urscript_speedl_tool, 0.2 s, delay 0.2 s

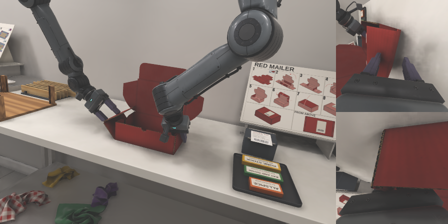R 93 363 807, 32 79 52, -93 17 31, 21. L -202 336 891, 78 57 -26, -54 82 17, 60. Base. Camera 398, 3 31 95, 99 -11 0

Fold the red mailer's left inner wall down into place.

speedl(in_tool([0.000, 0.000, 0.000, 0.00, 0.00, 0.00]), a=5) # right
rq_move(203) # right
speedl(in_tool([0.002, -0.085, 0.043, -0.42, 0.02, 0.02]), a=5) # left
rq_move(100) # left
set_base([0.000, 0.000, 0.00])
